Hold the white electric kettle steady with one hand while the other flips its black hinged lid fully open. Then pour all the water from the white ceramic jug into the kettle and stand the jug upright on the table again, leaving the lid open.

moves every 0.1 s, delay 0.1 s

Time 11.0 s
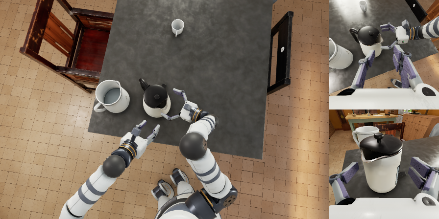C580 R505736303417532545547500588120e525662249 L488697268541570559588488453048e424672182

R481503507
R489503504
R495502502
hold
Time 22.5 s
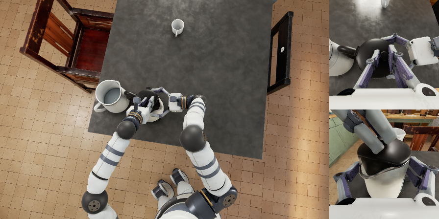C580 R488737301406533505505501600111e527668256 L484721300528572563596479481022e441685202

L497491502496500488500
L496489502498499488500
L496488502499499488500
L497494501499498491500
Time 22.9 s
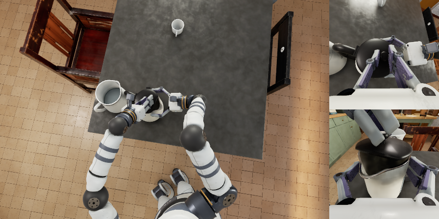C580 R488737302406532505505501600111e527668256 L482718301540570559591463483022e441689203

L498495501499499494500
L499497500500499497500
L500498500
hold
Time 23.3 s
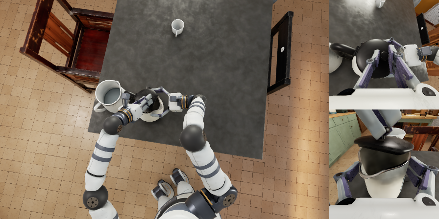C580 R488737302406533505505501600111e527668256 L481717301545567559588455484022e440691203

hold
L500498500500499498500
L499497501500498495506
L496494501499497490500
L494493502498497487500
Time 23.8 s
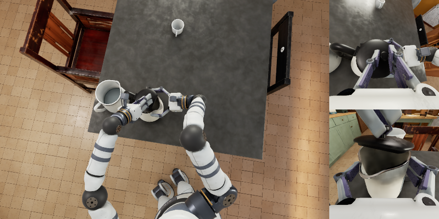C580 R488737302406533505505501600111e527668256 L481716301547566559587452485022e439691203

L493492503498496483500
L492492503498495482500
L491492503498494481500
L491492504497494481500
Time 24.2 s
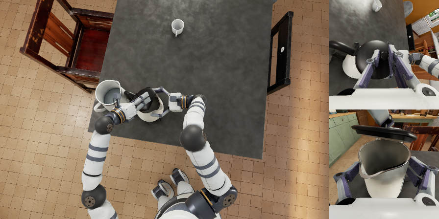C580 R488737302406533505505501600110e527668256 L478713302557556560575435490023e437696202

L491493504497494482500
L490494504496494482500
L490495504496493482500
L490495504496493482500
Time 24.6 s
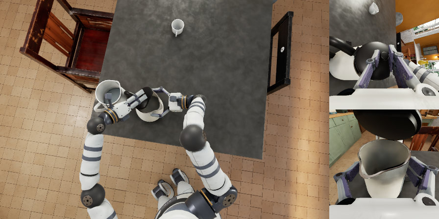C580 R488737302406533505505501600110e527668256 L474711304565543563557418498022e434701202

L490496504496493482500
L489496504495493482500
L489497504494493482500
L489498504494493483500
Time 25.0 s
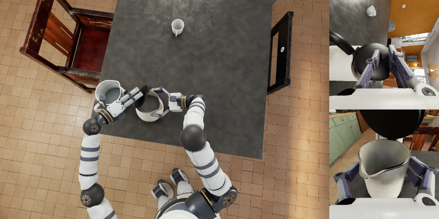C580 R488737302406533505505501600110e527668256 L470709305568530567534406507022e432705201

L489499504494493483500
L489499504493492483500
L489499504493493484500
L490500504494494486500
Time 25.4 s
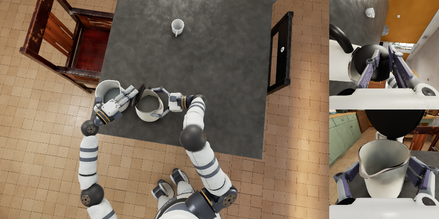C580 R488737302406533505505501600110e527668256 L466709307567519571510402518022e430709200

L491500503494496487500
L493500503495497489500
L495499502497498493500
L497499501498498496500
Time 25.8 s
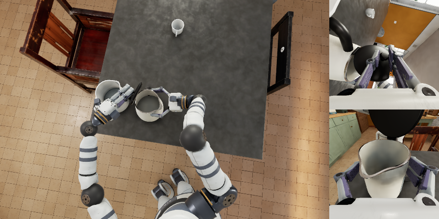C580 R488737302406533505505501600110e527668256 L463709309566514574491404526022e430712199

hold
hold
L499498500500500499500
hold
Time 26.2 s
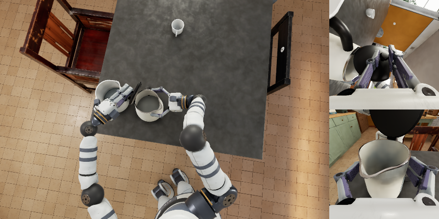C580 R488737302406533505505501600110e527668256 L462710309565513575487405528022e430712199

hold
hold
R499501499500500500490 L499499499501500500520
hold
hold
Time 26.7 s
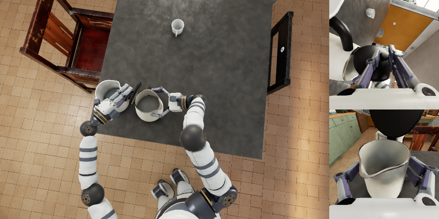C580 R488736302406532505506501600110e527668256 L462710309565513575487405528022e430712199

hold
hold
L500502500
hold
